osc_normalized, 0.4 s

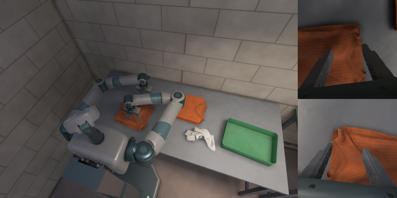R 399 0 188, 0 -1 -100, 5 100 -1, 67. L 619 -21 188, 0 0 -100, -6 -100 0, 64. Base. Camera -121 -423 1342, 52 26 -81, 32 -94 -10

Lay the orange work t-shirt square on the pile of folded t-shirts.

[0.012, -0.058, -0.091, 0.021, -0.005, -0.007, -0.05, 0.017, -0.058, -0.092, 0.021, -0.005, -0.007, -0.07, 0.000, 0.000, 0.000]
